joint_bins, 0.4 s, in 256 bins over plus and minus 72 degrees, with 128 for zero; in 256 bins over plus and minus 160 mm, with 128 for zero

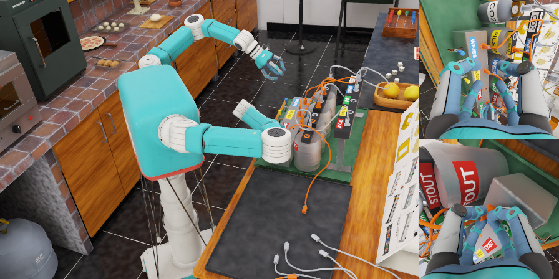R joints 77 57 -77 136 -137 101 155, 446 -223 113, 66 -22 -72, -27 82 -50, 5, tips 0 -14 121, 4 0 116, 0 5 116, -14 0 122. L joints 97 54 -79 102 -103 48 80, 569 71 238, 56 -45 -69, 82 18 55, 36, tips 0 25 123, 25 0 123, 0 -25 123, -25 0 123. Torso joints 452. Base. Camera -155 -1440 1138, 19 78 -59, 94 -31 -11

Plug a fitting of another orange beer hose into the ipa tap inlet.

128 128 128 128 128 128 128 17 128 106 144 150 128 147 128 151 147 96 128 156 128 128 128 128 128 128 128 73 128 128 128 128 128 128 128 128 128 128 128 128 128 128 128 128
